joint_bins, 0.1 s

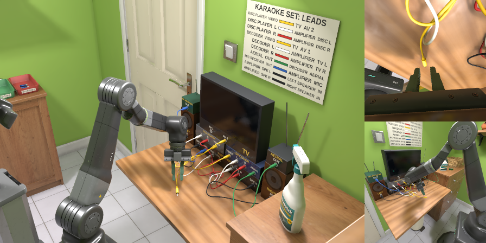R joints -8 41 85 -13 76 154, 509 -47 863, -32 -27 -91, 65 -76 0, 21. Torso joints 365. Base. Camera -393 -850 1822, 66 57 -49, 65 -76 -1

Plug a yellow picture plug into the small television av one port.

130 127 136 129 114 125 49 128 128 128 128
